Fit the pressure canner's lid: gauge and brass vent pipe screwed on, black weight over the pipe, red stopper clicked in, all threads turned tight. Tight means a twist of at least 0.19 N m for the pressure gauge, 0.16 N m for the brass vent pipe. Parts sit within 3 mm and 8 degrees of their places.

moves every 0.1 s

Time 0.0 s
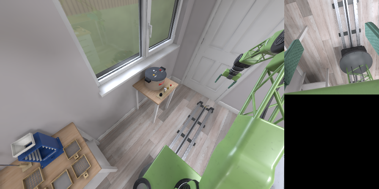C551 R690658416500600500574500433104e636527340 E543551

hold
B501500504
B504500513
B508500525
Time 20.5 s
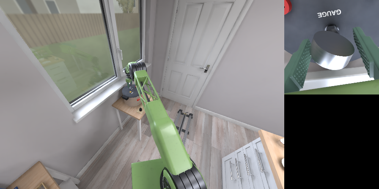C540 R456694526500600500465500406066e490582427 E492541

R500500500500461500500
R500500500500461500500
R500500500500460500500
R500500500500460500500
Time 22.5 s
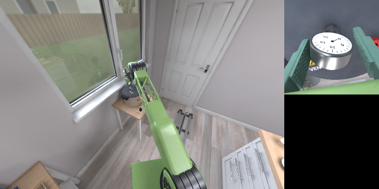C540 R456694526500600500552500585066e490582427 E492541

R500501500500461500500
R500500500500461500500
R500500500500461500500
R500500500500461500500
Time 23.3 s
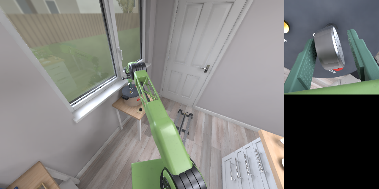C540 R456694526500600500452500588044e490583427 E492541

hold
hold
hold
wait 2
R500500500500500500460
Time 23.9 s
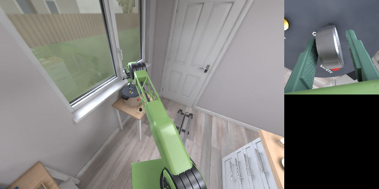C540 R456693526500600500449500586044e490583427 E492541

R500500500500500500460
R500500500500500500460
hold
hold
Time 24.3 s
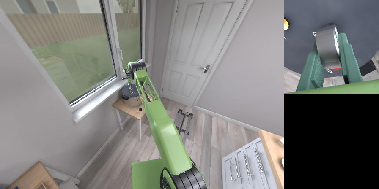C540 R456693526500600500449500586021e490582427 E492541

hold
R500500500500504500500
R499500500500512500500
R499500500500522500500
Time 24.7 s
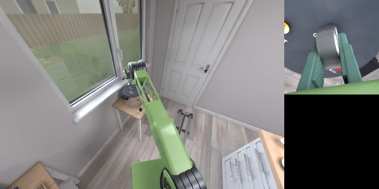C540 R456693526500600500460500592021e490582427 E492541

R500500500500532500500
R500500500500538500500
R500500500500539500500
R499499500500539500500
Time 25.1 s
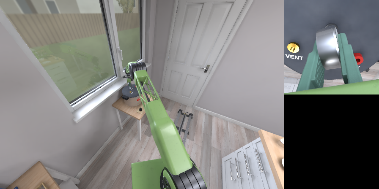C540 R456694526500600500514500599021e490582427 E492541

R499499500500540500500
R500499501500540500500
R500499501500539500500
R500499501500539500500
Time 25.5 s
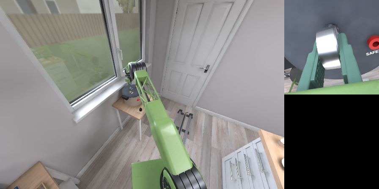C540 R456694526500600500566500575021e490582427 E492541

R499499501500539500500
R499499501500540500500
R500499501500540500500
R500499501500539500500
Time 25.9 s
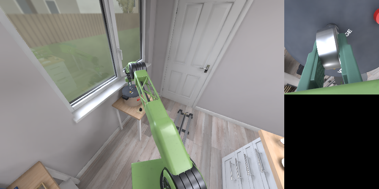C540 R456694526500600500597500525021e490582427 E492541

R500499501500539500500
R500499501500539500500
R500499501499540500500
R500499501499540500500
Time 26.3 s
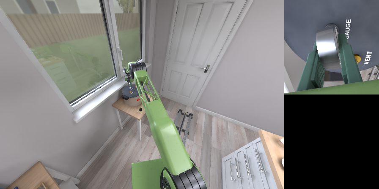C540 R456694526500600500594500467021e490582427 E492541

R500499501499539500500
R500499501499539500500
R500499501499540500500
R500499501499540500500
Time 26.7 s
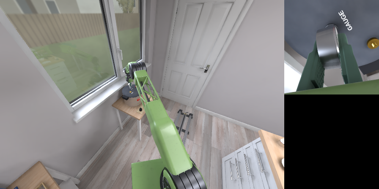C540 R456694526500600500560500420021e490582427 E492541

R500499500499539500500
R501499500500539501500
R501499500500540501500
R501499500499540501500
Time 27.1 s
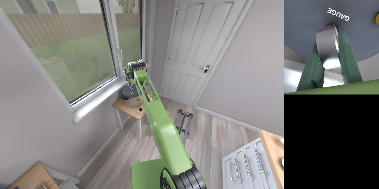C540 R456694526500600500505500400021e490582427 E492541

R500499500499539501500
R500499500500539501500
R500499500500539501500
R500499500500540501500
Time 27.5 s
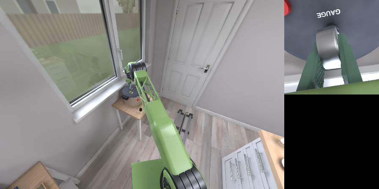C540 R456694526500600500449500414021e490582427 E492541

R501499500500540501500
R501499500500535501500
R500499500500527501500
R500499500500517501500
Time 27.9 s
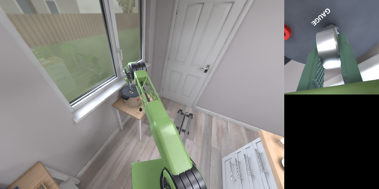C540 R456694526500600500416500446021e490582427 E492541

hold
hold
hold
R500499500500500501511
hold
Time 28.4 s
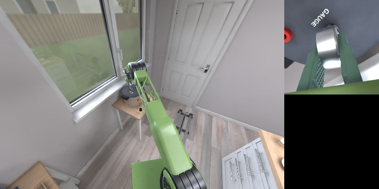C540 R456694526500600500414500449021e490583427 E492541

hold
hold
R500501500500496500536
R500500500500488500500
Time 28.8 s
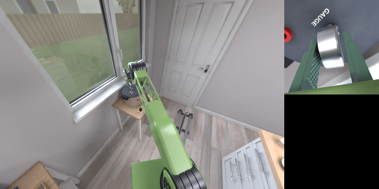C540 R456694526500600500415500447039e490582427 E492541

R500500500500478500500
R500500500500468500500
R500500499500463500500
R500500499500461500500
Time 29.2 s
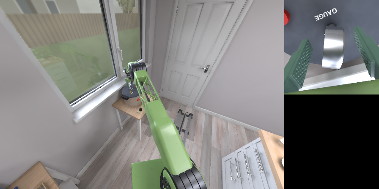C540 R456694526500600500445500416068e490582427 E492541

R500500500500461500500
R500501501500461500500
R500500500500461500500
R500500500500460500500
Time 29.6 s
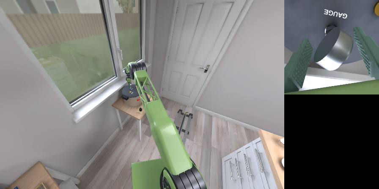C540 R456694526500600500501500400068e490582427 E492541

R499500500500460500500
R500501500500461500500
R500500500500461500500
R500499500500461501500
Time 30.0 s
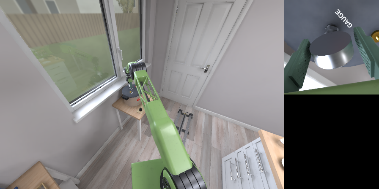C540 R456694526500600500557500418068e490582427 E492541

R500500500500461500500
R500500500500461500500
R500500500500460500500
R500500500500460500500
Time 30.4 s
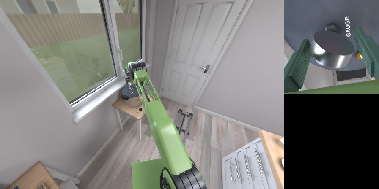C540 R456694526500600500593500463068e490582427 E492541

R500500500500461500500
R500500500500461500500
R500500500500461500500
R500500500500461500500
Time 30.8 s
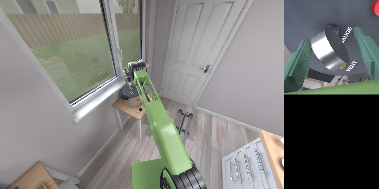C540 R456694526500600500598500521068e490582427 E492541

R500500500500461500500
R500500500500461500500
R500500500500460500500
R500500500500460500500
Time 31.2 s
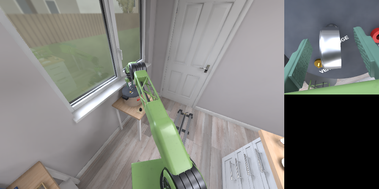C540 R456694526500600500570500572068e490582427 E492541

R500500500500461500500
R500500500500461500500
R500500500500461500500
R500500500500461500500
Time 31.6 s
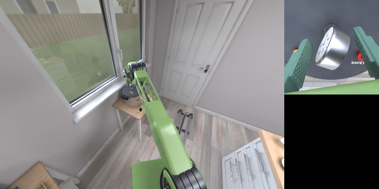C540 R456694526500600500518500598068e490583427 E492541

R500500500500461501500
R500500500500461501500
R500500500500465500500
R499500499500473500500
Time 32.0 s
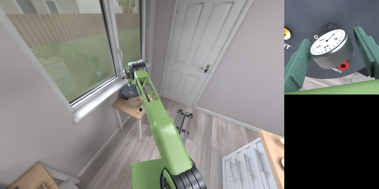C540 R456694526500600500463500593068e490583427 E492541

R500500499500483500500
hold
R500501500501498500500
hold
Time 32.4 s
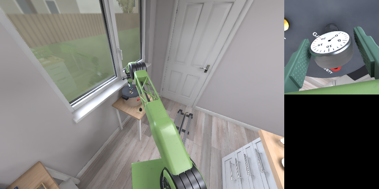C540 R456694526500600500449500586068e490582427 E492541

R500499500500500500500
R500500501499501500460
R500500500500500500460
R500500500500500500460
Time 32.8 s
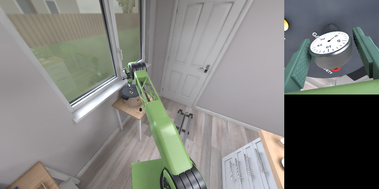C540 R456694526500600500449500586060e490582427 E492541

R500499500500500500460
R500500500500500500490
R500500500500500500490
R500499500500504500490
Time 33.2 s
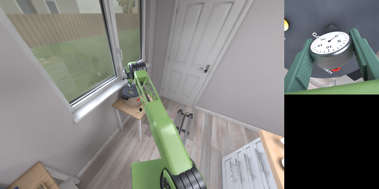C540 R456694526500600500449500586054e490582427 E492541

R500499500500512500500
R500499500500522500500
R500499500500532500500
R500499500500538500500
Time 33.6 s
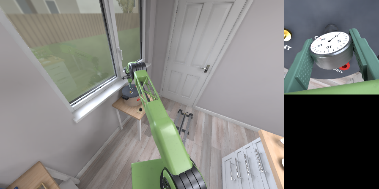C540 R456694526500600500477500597054e490582427 E492541

R500499500500539500500
R500499500500539500500
R500499500500539500500
R500499500499540500500
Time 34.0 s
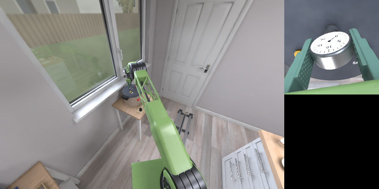C540 R456694526500600500535500594054e490582427 E492541

R500499500499540500500
R500499500500539500500
R500499500500539500500
R500499500500540500500
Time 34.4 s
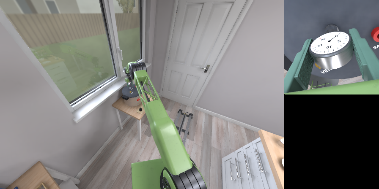C540 R456694526500600500581500558054e490582427 E492541

R500499500500540500500
R500499500500539500500
R500499500500539500500
R500499500500539500500
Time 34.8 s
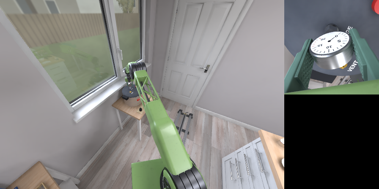C540 R456694526500600500600500503054e490582427 E492541

R500499500500539500500
R500499500500540500500
R500499500500540500500
R500499500500539500500
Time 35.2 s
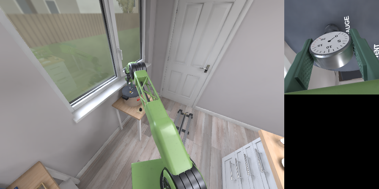C540 R456694526500600500585500447054e490582427 E492541

R500499500500539500500
R500499500500540500500
R500499500500540500500
R500499500500539500500
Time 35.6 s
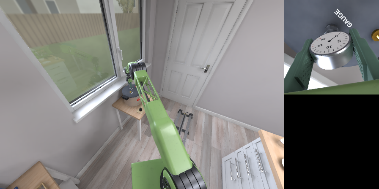C540 R456694526500600500541500409054e490582427 E492541

R500499500500539500500
R500499500500539500500
R500499500500539500500
R500499500500540500500
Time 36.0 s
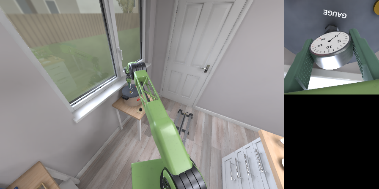C540 R456694526500600500484500401054e490582427 E492541

R500499500500540500500
R500499500500539500500
R500499500500539500500
R500499500500535500500
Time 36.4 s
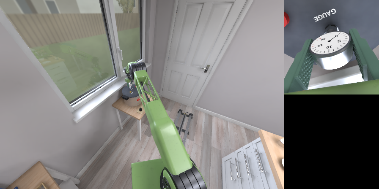C540 R456694526500600500432500427054e490582427 E492541

R500499500500527500500
R500499500500517500500
R500499500500508500500
hold
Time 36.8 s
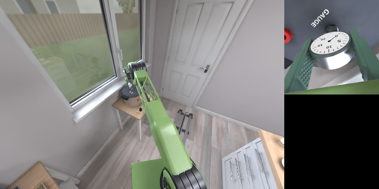C540 R456694526500600500414500449054e490582427 E492541

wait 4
R500498500
hold
hold
R500498500500500500512
hold
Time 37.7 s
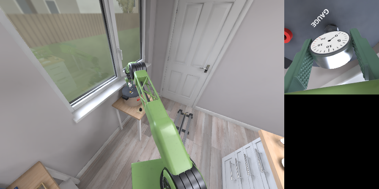C540 R456694526500600500414500449062e490582427 E492541

hold
hold
R500501500500495500500
R500500500500488500500
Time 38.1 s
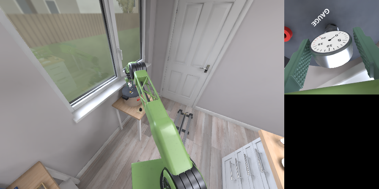C540 R456694526500600500417500445066e490582427 E492541

R500500500500478500500
R500500499500468500500
R500500499500462500500
R500500500500461500500
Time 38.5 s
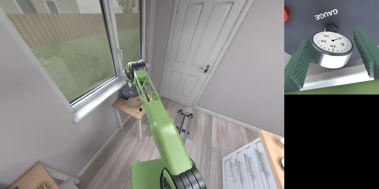C540 R456693526500600500452500412066e490582427 E492541

R500501501500461500500
R500500500500461500500
R500500500500461500500
R500500500500461500500
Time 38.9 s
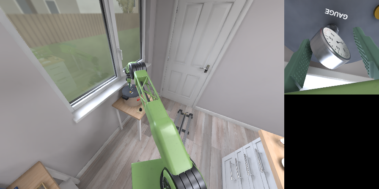C540 R456694526500600500508500400066e490582427 E492541

R500500500500460500500
R500500500500460500500
R500500500500461500500
R500500500500461500500
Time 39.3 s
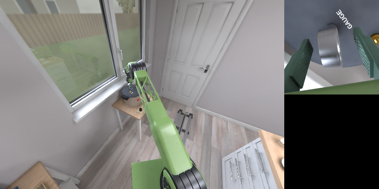C540 R456694526500600500562500422066e490582427 E492541

R500500500500461500500
R500499500500461500500
R500500500500461500500
R500500500500461500500
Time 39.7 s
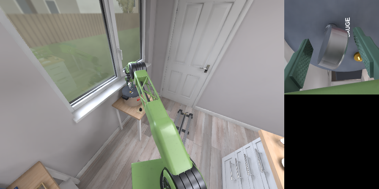C540 R456694526500600500595500470066e490582427 E492541

R500500500500460500500
R500501500500460500500
R500500500500461500500
R500500500500461500500
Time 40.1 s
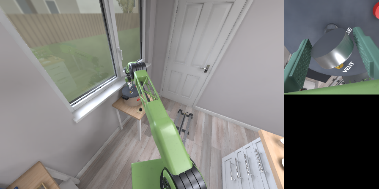C540 R456694526500600500596500528066e490582427 E492541

R500500500500461500500
R500500500500461500500
R500500500500461500500
R500500500500461500500
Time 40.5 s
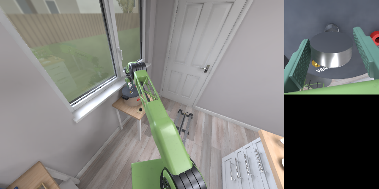C540 R456694526500600500564500576066e490582427 E492541

R500500500500460500500
R500500500500460500500
R500500500500461500500
R500500500500461500500
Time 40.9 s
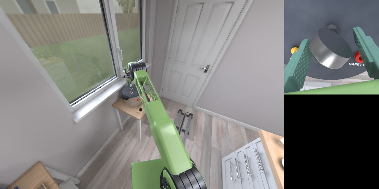C540 R456694526500600500511500599066e490582427 E492541

R500500500500461500500
R500500500500461500500
R500500500500465500478
R500500500500473500500
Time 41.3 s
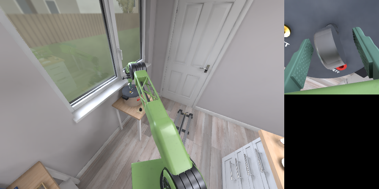C540 R456694526500600500458500591060e490582427 E492541

R499500500500483500500
hold
hold
R501500500500500500500
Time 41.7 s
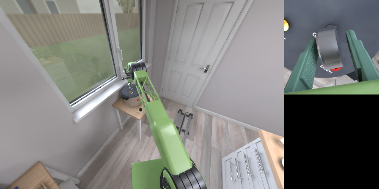C540 R456694526500600500449500586044e490583427 E492541

hold
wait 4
R500501500
hold
hold
